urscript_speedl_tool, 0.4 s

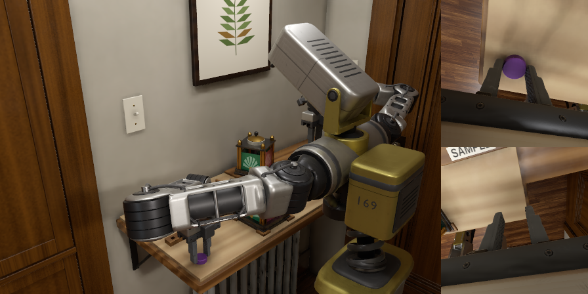R 328 519 1318, 0 100 0, 74 1 68, 33. L -69 669 879, 0 100 0, 74 0 67, 35. Base. Camera 702, -1 37 93, 100 2 0

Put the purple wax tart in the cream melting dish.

speedl(in_tool([0.000, 0.000, 0.000, 0.00, 0.00, 0.00]), a=5) # right
rq_move(179) # right
speedl(in_tool([0.001, 0.005, -0.030, 0.00, 0.00, 0.01]), a=5) # left
rq_move(177) # left
set_base([0.000, 0.000, 0.000])
